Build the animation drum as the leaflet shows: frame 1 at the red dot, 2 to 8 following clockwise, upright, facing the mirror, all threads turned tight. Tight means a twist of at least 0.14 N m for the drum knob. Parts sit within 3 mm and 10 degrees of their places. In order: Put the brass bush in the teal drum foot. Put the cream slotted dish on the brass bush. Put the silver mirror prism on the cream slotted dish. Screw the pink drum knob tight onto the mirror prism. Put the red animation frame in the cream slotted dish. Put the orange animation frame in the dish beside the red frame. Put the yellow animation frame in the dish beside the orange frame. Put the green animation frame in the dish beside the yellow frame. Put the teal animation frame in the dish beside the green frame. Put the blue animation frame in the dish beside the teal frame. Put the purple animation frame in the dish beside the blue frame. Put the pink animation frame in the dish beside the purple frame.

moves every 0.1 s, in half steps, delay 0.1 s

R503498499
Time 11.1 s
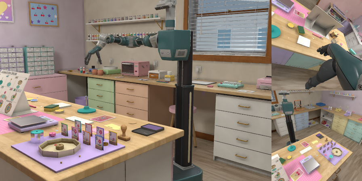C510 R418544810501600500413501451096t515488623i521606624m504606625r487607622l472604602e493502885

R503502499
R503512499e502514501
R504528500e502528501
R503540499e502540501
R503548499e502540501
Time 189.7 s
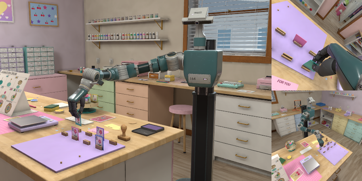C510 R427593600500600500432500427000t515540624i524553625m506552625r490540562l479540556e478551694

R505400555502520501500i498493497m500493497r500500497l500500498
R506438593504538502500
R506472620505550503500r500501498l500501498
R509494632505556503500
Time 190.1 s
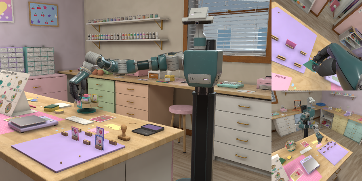C510 R427574611499600501422500438000t515540624i523552625m506551625r490540559l479540554e477543702

R510498635505556503500
R510500637506558501500t501514495r500501499l500501498
R508500636506558501500
R508500636508556502500
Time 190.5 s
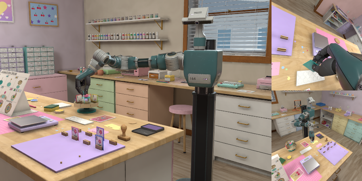C510 R428573635498600504405500468000t515540624i523552625m506551626r490541558l478541552e480537722

R508500636508556502500i499494498r499501499
R508500636506558501500
R506502635505558503500
R505502637507556503500m500493496r500501499e538468557
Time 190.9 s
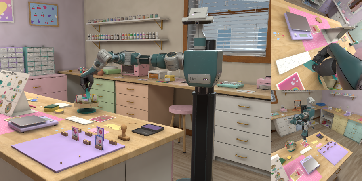C510 R429573667500600509401499514000t515540624i524553625m506551626r490542556l478541551e487529736

R506500635508556502500
R508500629506550501500
R508504616504544500500
R504512581504532502500
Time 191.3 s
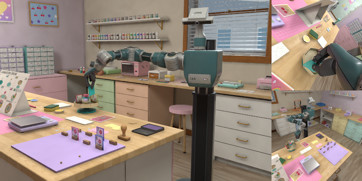C510 R430573695503599513414496550000t515540624i524553625m507551625r490543556l478541551e495522747

R504518544504522502500
R501514516502512501500
hold
hold
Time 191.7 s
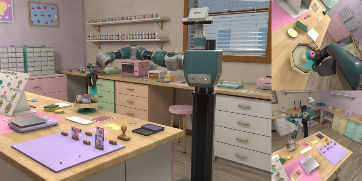C510 R430576706504599514424494565000t515540624i524553625m507551625r490543556l478541551e498519750

hold
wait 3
R503498497
hold
hold
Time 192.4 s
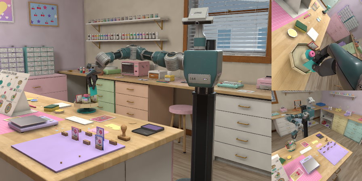C510 R430576706504599514424494565000t515540624i524553625m507551625r490543556l478541551e497519750

hold
R500522500501496498500
R500542500503494499500
R501552498503492499500
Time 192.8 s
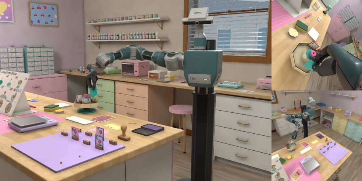C510 R430579706505599515423494564000t515540624i524553625m507551625r490543556l478541551e497520750

R501548498500494500500
R503538499500496500500
R502526501
R504518500
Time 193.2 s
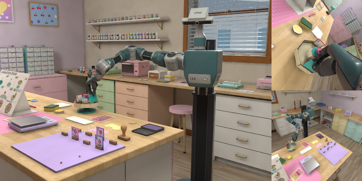C510 R430588706504599516421494561000t515540624i524553625m507551625r490543556l478541551e496520749

R505516498
R505514498
R503512497
R501508498500502500500
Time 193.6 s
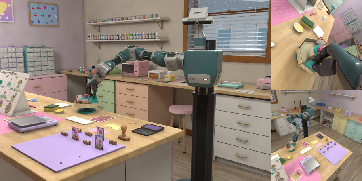C510 R430592706504599516421494561000t515540624i524552625m507552625r490543556l478541551e496520748

R499502497500504500500
R497500497500504500500
R498500495499504502500
R501500498496504505500t502514495i498493497
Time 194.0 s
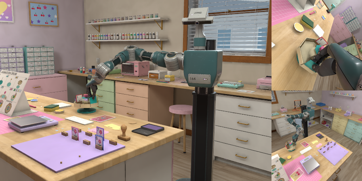C510 R430593705505599516422494562000t515540624i524552625m507552625r490543556l478541551e495521747

R505500503493502506500
R508502506490500508500
R509504509489500510500
R508506506489500510500
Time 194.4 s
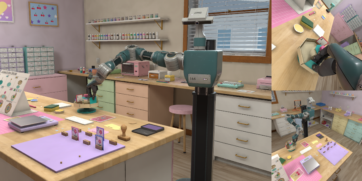C510 R430594705500599510423494564000t516540624i524552625m507551625r490543556l478541551e496520749

R508506506492498507500
R513502510496484505500
R518500517497468501500e538476533
R520500523500460500500e543474535
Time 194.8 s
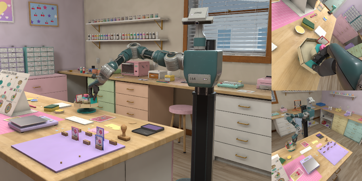C510 R431595707495600505419493558000t516540624i524552625m507551625r490543556l478541551e500517752

R519498522500462500500e542476533
R511498514500474500500
hold
R501500498
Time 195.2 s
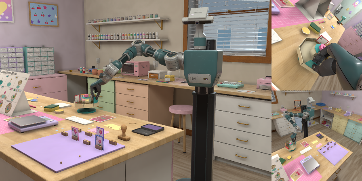C510 R434594711494600504408493539000t516540624i524552625m507552625r490543556l478541551e508512759

hold
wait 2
Rt501507498i499497499m499496498
R503498499t500501500i500499500m500499500
Rt500499500i500501500m500501500
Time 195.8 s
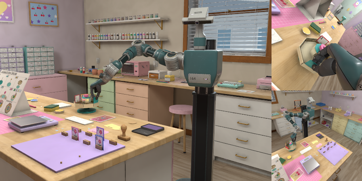C510 R434595711494600504408493539000t516539624i524553625m506552625r490543556l478541551e508512759

Rt500499500i500502500m500502500
R501498498t500498499i500503499m500503499
Rt500497500i500503500m500503500
Rt500491500i500509500m500510500r500500503l500499503
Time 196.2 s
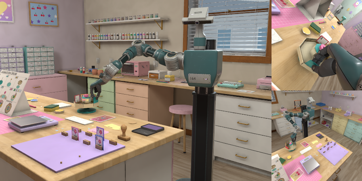C510 R434594711494600504408493539003t516537624i524555625m506554625r490543556l478541551e508512759

R502494501t500489500i500512500m500513500r500499504
R502480501t500492500i500510500r500498507l501498506
R503464499l501499503
R503444499r500500504
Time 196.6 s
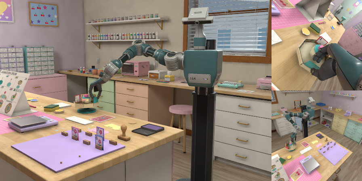C510 R434593711494600504408493539023t515528624i524566625m507566625r490541560l478540554e509512759

R503430499r500500502l500500502
R503434499r500500502
R503450499r500500502
R500472500r500500502l500500502
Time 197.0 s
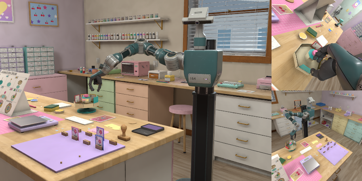C510 R434579711494600503408493539026t515526624i524567625m507568625r490541565l478539558e512509761

hold
hold
Rl501500501
B500500501
B500502510
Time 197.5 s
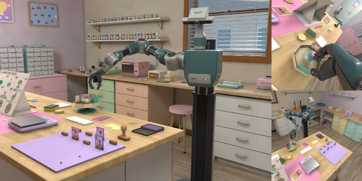C510 R434577711494600503408493539026t515526624i524567625m507568625r490541566l479539559e513508761

B498507527
B497511546
B496515559
B496516566
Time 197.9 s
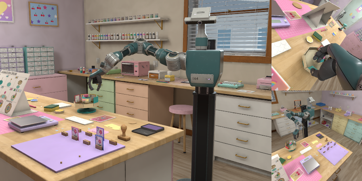C510 R436577695494600503405494530026t515526624i524567625m507568625r490541566l479539560e511508755

B496516565
B496514558
B497511544
B498506526
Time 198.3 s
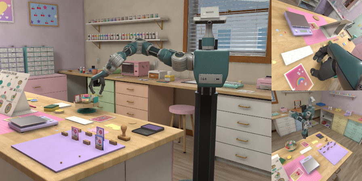C510 R444577663494600502401493513026t515526624i524567625m507568625r490541566l479539560e507508735

hold
hold
hold
hold
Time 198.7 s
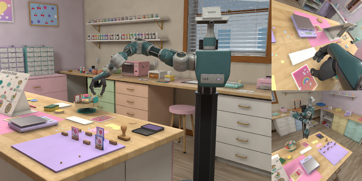C510 R445577659494600502401494510026t515526624i524567625m507568625r490541566l479539560e506508730

hold
hold
hold
hold
R505498474500494500500
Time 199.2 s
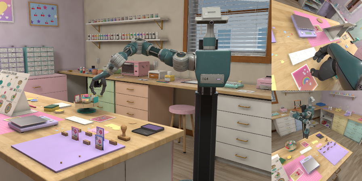C510 R445577659494600502401493510026t515526624i524567625m507568625r490541566l479539560e506508730

R510498445500488500500
R515500410501480498500
R519500388501476498500
R520500371501472498500
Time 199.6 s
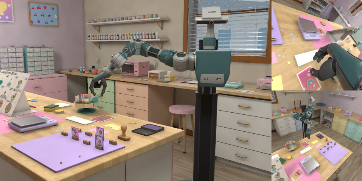C510 R447577649494600501400494502026t515526624i524567625m507568625r490541566l479539560e502511725

R520500366501470498500
R523500365501470498500
R522498367498470499500
R522498367498470499500
